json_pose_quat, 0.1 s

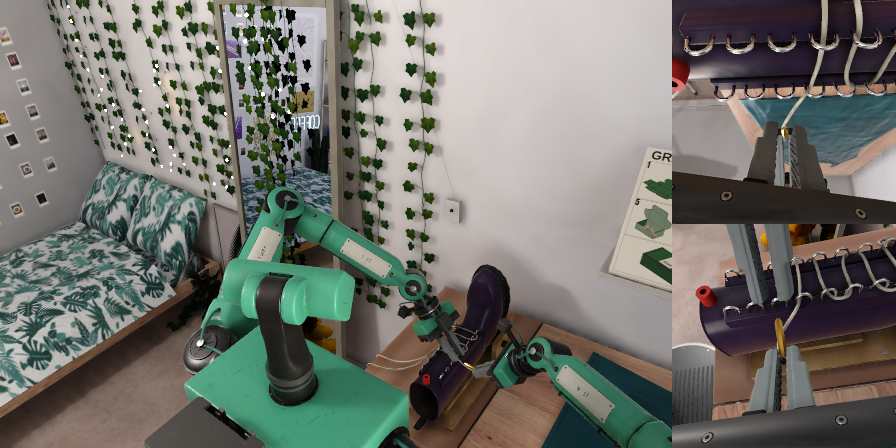R 552 -96 916, 1 74 -67, 100 0 0, 6. L 552 -33 940, -1 -61 -79, 98 -18 13, 13. Base. Camera -308 -469 1903, 63 58 -51, 63 -77 -10
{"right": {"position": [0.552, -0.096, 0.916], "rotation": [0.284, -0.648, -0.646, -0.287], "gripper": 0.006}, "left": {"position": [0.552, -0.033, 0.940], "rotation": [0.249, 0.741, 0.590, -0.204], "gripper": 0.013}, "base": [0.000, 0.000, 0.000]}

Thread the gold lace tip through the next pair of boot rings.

{"right": {"position": [0.553, -0.090, 0.908], "rotation": [0.284, -0.649, -0.645, -0.287], "gripper": 0.000}, "left": {"position": [0.553, -0.001, 0.936], "rotation": [0.232, 0.782, 0.554, -0.168]}}
